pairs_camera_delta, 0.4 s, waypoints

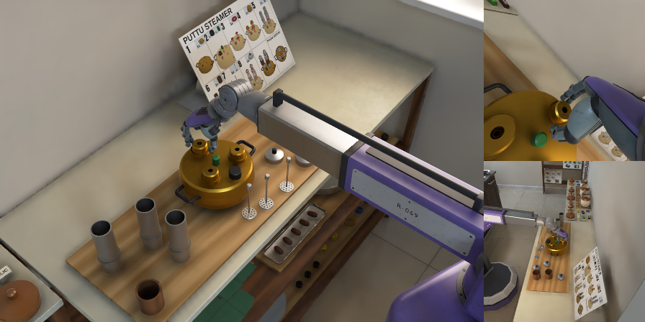R -113 -44 1479, 2 70 71, -88 -33 35, 52, tips 15 14 122, 23 81 123, 6 82 123, -8 31 78, -18 32 70. Base. Camera 1148, -1 -70 -71

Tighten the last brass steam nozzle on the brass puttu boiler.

position x=+0 y=-2 z=+0 rotation rx=-1.2 ry=-36.1 rz=-35.8 grip=+1 thumb thumb_x=+0 thumb_y=+0 thumb_z=+0 index index_x=+0 index_y=+0 index_z=+0 middle middle_x=+0 middle_y=+1 middle_z=+0 ring ring_x=+0 ring_y=+0 ring_z=-1 little little_x=+0 little_y=+0 little_z=+0 | base forward=+0 left=+0 turn_left=+0.0
